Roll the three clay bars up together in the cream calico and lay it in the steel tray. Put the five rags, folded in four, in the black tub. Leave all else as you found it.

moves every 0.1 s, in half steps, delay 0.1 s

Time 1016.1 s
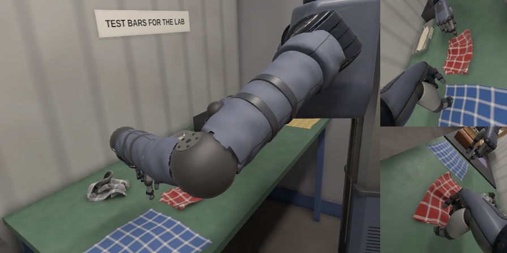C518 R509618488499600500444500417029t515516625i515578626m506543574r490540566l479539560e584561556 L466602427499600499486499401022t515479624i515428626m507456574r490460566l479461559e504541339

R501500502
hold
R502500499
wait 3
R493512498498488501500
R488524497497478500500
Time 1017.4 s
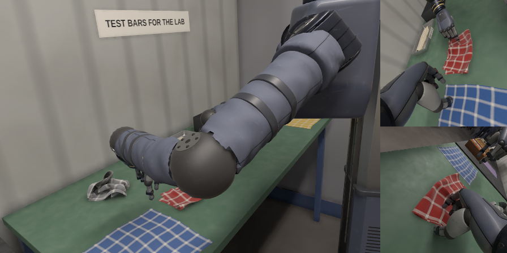C518 R506626488499600498459498409029t515516625i515578626m506543574r490540566l479539560e579562554 L466602427499600499486499401022t515479624i515428626m507456574r490460566l479461559e504541339

R500510500500500500500
hold
Rt501505500i500495500
Rt500505500i500494500
R502510499i500494500
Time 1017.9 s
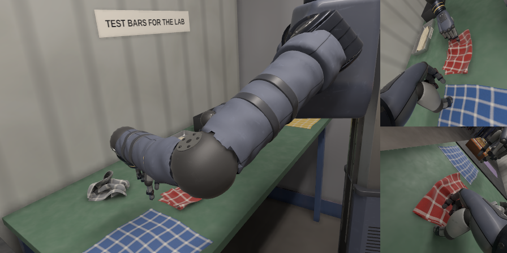C518 R506626487499600499459498409029t515516625i515576626m506543574r490540566l479539560e579563553 L466602426499600499486499401022t515479624i515428626m507456574r490460566l479461559e504541339

Rt500506500i500494500
Ri500493500
Rt500507499i500493499
Rt500507499i500492499
hold
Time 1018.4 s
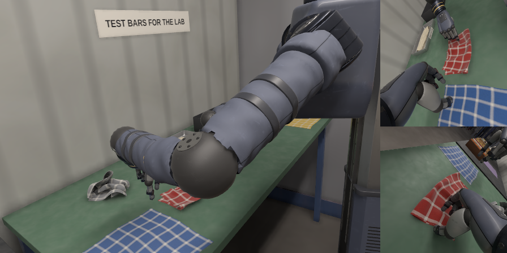C518 R506626487499600499459498409023t515517625i515567625m506543574r490540566l479539560e578563553 L466602427499600499486499401022t515479624i515428626m507456574r490460566l479461559e504541339

Rt500506500i500495500
Rt500506500i500496500
Rt500507500i500495500
Rt500508499i501495500
Rt500509499i501495500
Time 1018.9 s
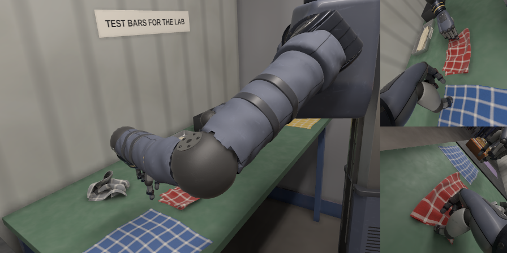C518 R506626487499600499459499409019t515518625i515560626m506543574r490540566l479539560e578563553 L466602427499600499486499401022t515479624i515428626m507456574r490460566l479461559e504541339

Ri501495500
Rt500506500i500495500
Rt500505500i500494500
Rt500505500i501494499
Rt500506500i501493499
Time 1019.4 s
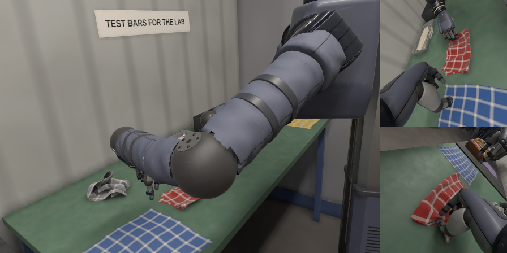C518 R506626487499600498459497409006t515528624i516554626m506543574r490540566l479539560e578563553 L466602426499600499486499401022t515479624i515428626m507456574r490460566l479461559e504541339

Rt500506500
Rt500506500i501496499
Rt500507500
Rt500508499
Rt500510499
Rt500510499
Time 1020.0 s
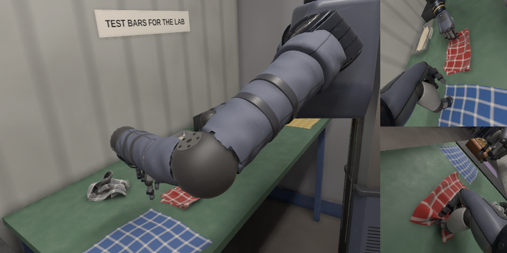C518 R506626487499600499459498409000t515531626i517549625m506543574r490540566l479539560e579563553 L466602427499600499486499401022t515479624i515428626m507456574r490460566l479461559e504541339

Rt500506499
Rt502519494i503485494m500500499r500500499l500500499
Rt503532486i505472485m500500497r500500497l501500497
Rt505541479i508464477
Rm500500497r500500497l501500497
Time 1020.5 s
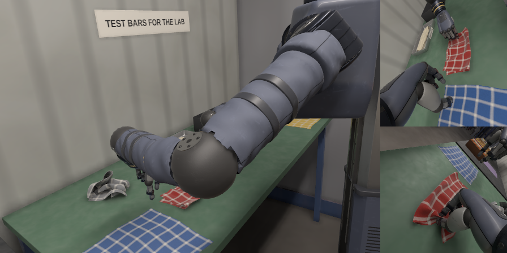C518 R506626487499600498459498409000t515534625i517548625m506543572r490540564l479539558e579563553 L466602427499600499486499401022t515479624i515428626m507456574r490460566l479461559e504541339

R502510499m500500497r500500497
R500510497m500500497l500500498
R499510496m500500497r500500497l500500498
R498510494m500500497l500501498
R500510493m500500497r500501497l500501498
R500510493m500500497l500501498
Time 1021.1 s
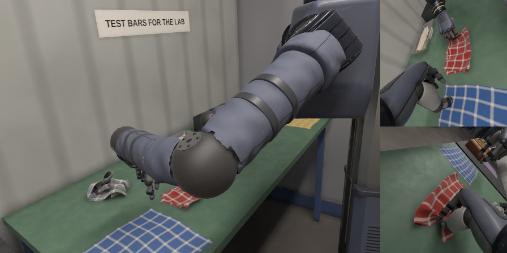C518 R506626486499600498459498409000t514534625i517548625m506543567r490540559l479540554e578563553 L466602427499600499486499401022t515479624i515428626m507456574r490460566l479461559e504541339

R500510493m500501498l500501498
R498510494m500501498r499501499
R497510492m500501499l500501499
R498510491m500501499r500501499
R500510493r500501499
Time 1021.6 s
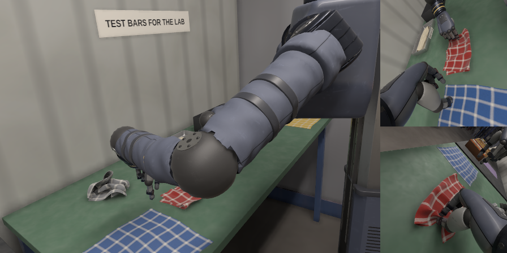C518 R505626485499600498459498409000t514534625i517548625m506544563r490541557l478541551e577564552 L466602427499600499486499401022t515479624i515428626m507456574r490460566l479461559e504541339

R500510493
Rr500501499
R499510496
hold
R500510497
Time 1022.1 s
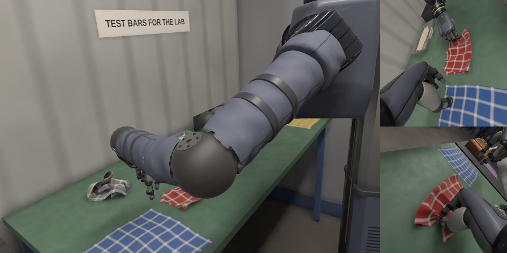C518 R504626483499600498459498409000t514534625i517548625m506545563r490543556l478542551e576565551 L466602427499600499486499401022t515479624i515428626m507456574r490460566l479461559e504541339

hold
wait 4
R502506499
R502502499
R502498499
R500492500
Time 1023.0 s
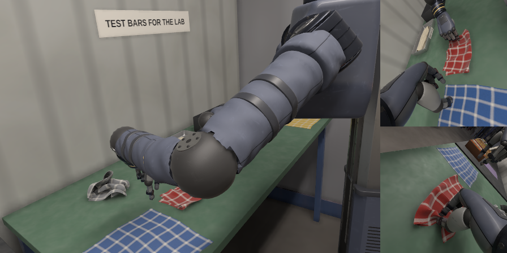C518 R504626483499600498459498409000t514534625i517548625m506545563r490543556l478542551e576565551 L466602427499600499486499401022t515479624i515428626m507456574r490460566l479461559e504541339

R500484500
R499480498
R496476495502502499500
R494472495502504499500
R491466492503508498500
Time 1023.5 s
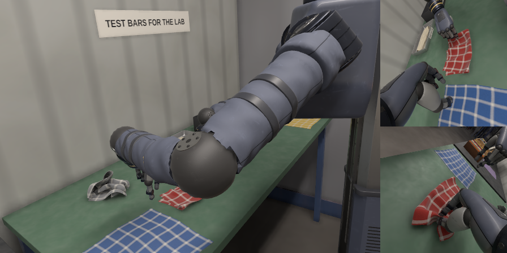C518 R503621482500600499458499409000t514534625i517548625m506545563r490543556l478542551e575564551 L466602427499600499486499401022t515479624i515428626m507456574r490460566l479461559e504541339

R489460488506512498500
R488458487506512498500
R488460487505512496500
R489466488505510496500
R492476493503508498500
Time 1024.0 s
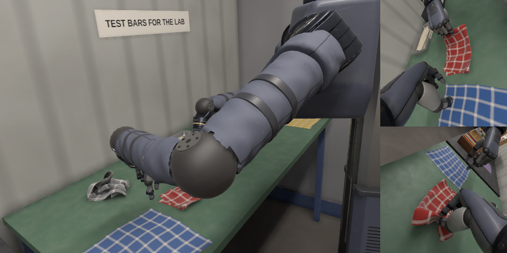C518 R500610479502600503449504414000t514534625i517548625m506545563r490543556l478542551e571563551 L466602427499600499486499401022t515479624i515428626m507456574r490460566l479461559e504541339

R498488497
hold
hold
R500500500
hold
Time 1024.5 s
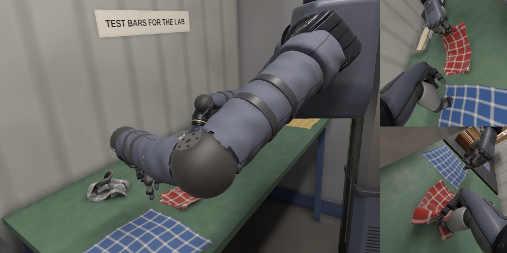C518 R500608479503600504447505415000t514534625i517548625m506545563r490543556l478542551e569563550 L466602427499600499486499401022t515479624i515428626m507456574r490460566l479461559e504541339

hold
hold
hold
hold
hold
hold
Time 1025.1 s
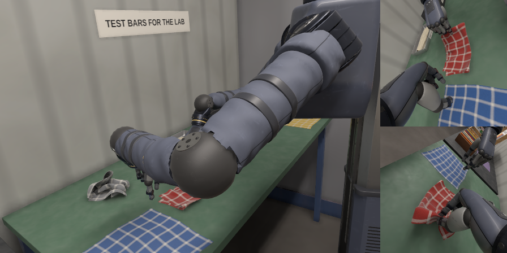C518 R500608479503600504447505415000t514534625i517548625m506545563r490543556l478542551e569563550 L466602427499600499486499401022t515479624i515428626m507456574r490460566l479461559e504541339

hold
R487474500497506502500
R471446502495512504500
R460426503494516505500
R455418504492520506500
R456420508492522506500
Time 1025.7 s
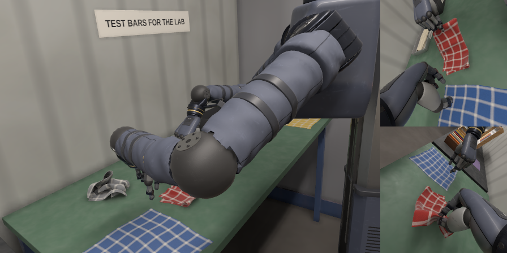C518 R493596479500600500439500420000t514534625i517548625m506545563r490543556l478542551e566561550 L466602427499600499486499401022t515479624i515428626m507456574r490460566l479461559e504541339

R462428513494522505500
R473440520495522506500
R479450528496522505500
R486456538498524504500
R492458546497524502500
